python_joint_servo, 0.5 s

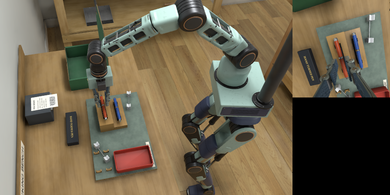R joints -24 43 -18 82 15 57 78, 592 124 124, 1 0 -100, -97 -26 -1, 23. Torso joints 388. Base. Camera 427 920 1118, -2 -64 -77, -100 -1 3
arm.servo_j([-0.428, 0.745, -0.322, 1.439, 0.256, 0.992, 1.356])
arm.gripper.move(0.023)
torso.move(0.388)
base.move(0.000, 0.000, 0.000)

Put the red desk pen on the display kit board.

arm.servo_j([-0.421, 0.775, -0.313, 1.449, 0.266, 0.951, 1.348])
